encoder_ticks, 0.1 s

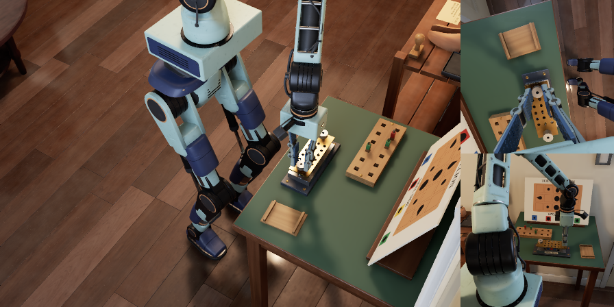R joints -22 46 -50 116 53 43 20, 446 -134 75, 1 -1 -100, -99 -16 -1, 23. Torso joints 398. Base. Camera 919 -888 1163, -45 47 -76, 77 63 -6
1792,2574,1480,3370,2653,2534,2278,23,398,0,0,2048

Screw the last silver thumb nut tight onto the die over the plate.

1803,2565,1493,3370,2641,2526,2233,14,397,0,0,2048
